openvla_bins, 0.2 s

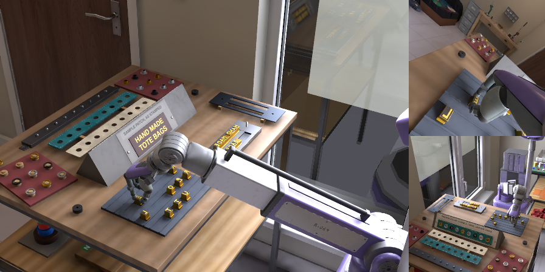R -182 173 1532, -1 84 55, -86 -29 43, 0, tips 15 35 121, 16 63 122, 7 34 83, -8 31 75, -17 31 67. Base. Camera 1021, 1 -83 -55

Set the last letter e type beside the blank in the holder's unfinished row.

128 128 127 128 128 128 0 128 129 127 128 127 128 128 127 125 128 127 126 128 127 125 128 128 128
